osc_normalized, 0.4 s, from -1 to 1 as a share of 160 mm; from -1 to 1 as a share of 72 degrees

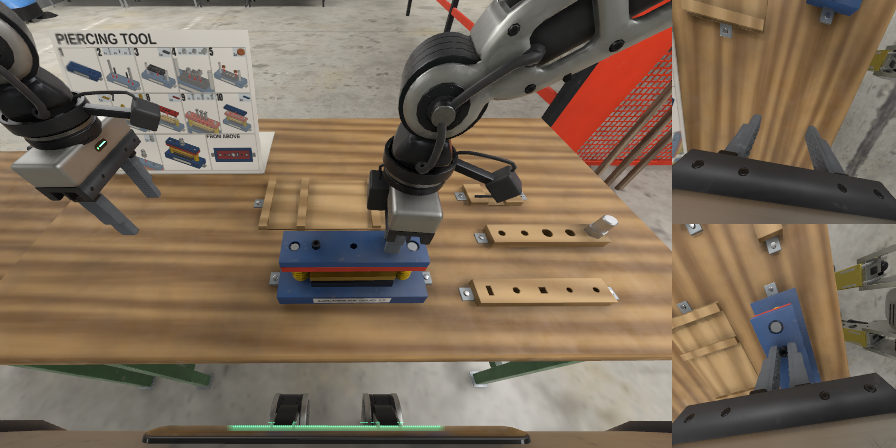R 318 -81 989, 0 0 -100, -100 9 0, 12. L 358 290 1013, 0 0 -100, -100 0 0, 62. Base. Head 0 52. Camera 115 0 1286, 62 0 -79, 0 -100 0

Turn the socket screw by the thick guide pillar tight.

[0.000, 0.000, 0.000, 0.000, 0.000, 0.000, 0.55, 0.000, 0.000, 0.000, 0.000, 0.000, 0.000, -0.13, 0.000, 0.000, 0.000, 0.000, 0.000]
